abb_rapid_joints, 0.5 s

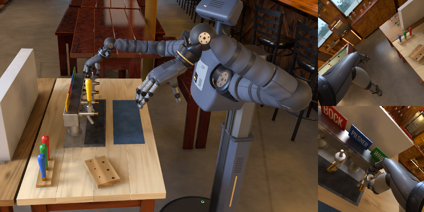R joints 33 67 -25 77 70 -58 -3, 573 -541 188, 0 0 -100, 100 0 0, 20, tips 10 28 124, 25 61 125, 5 65 125, -10 43 56, -22 42 51. L joints 28 110 6 108 108 -81 19, 402 440 528, 0 0 -100, -100 0 0, 96, tips 15 12 123, 21 -106 124, 4 -106 125, -13 -107 122, -28 -104 102. Torso joints 773. Base. Camera 609 1285 969, -21 -86 -47, -98 20 6
T_ROB_R: MoveAbsJ [32.6,66.7,-24.9,77.1,70.5,-57.8,-2.6], vmax, fine, tool0;
T_ROB_R: g_MoveTo 20.1;
T_ROB_R: Set_thumb [10.1,27.7,123.6];
T_ROB_R: Set_index [24.7,60.5,124.9];
T_ROB_R: Set_middle [5.2,65.1,125.3];
T_ROB_R: Set_ring [-10.0,43.3,55.6];
T_ROB_R: Set_little [-21.9,42.0,50.5];
T_ROB_L: MoveAbsJ [27.9,109.6,5.9,107.5,107.5,-80.8,18.7], vmax, fine, tool0;
T_ROB_L: g_MoveTo 96.0;
T_ROB_L: Set_thumb [15.0,12.0,123.1];
T_ROB_L: Set_index [21.1,-105.6,124.2];
T_ROB_L: Set_middle [4.0,-106.2,125.3];
T_ROB_L: Set_ring [-12.6,-106.9,121.5];
T_ROB_L: Set_little [-28.1,-104.4,102.2];
Set_torso [772.9];
Set_base [0.0,0.0,0.0];

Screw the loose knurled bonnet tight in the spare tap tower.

T_ROB_R: MoveAbsJ [32.8,66.7,-24.9,76.9,70.0,-57.9,-1.9], vmax, fine, tool0;
T_ROB_R: g_MoveTo 26.8;
T_ROB_R: Set_thumb [8.9,23.8,123.6];
T_ROB_R: Set_index [24.7,64.8,124.7];
T_ROB_R: Set_middle [5.3,69.4,125.4];
T_ROB_R: Set_ring [-10.2,42.8,55.7];
T_ROB_R: Set_little [-21.5,42.0,50.5];
T_ROB_L: MoveAbsJ [27.9,109.7,6.0,107.6,107.6,-80.8,18.8], vmax, fine, tool0;
Set_base [-0.1,0.0,0.0];
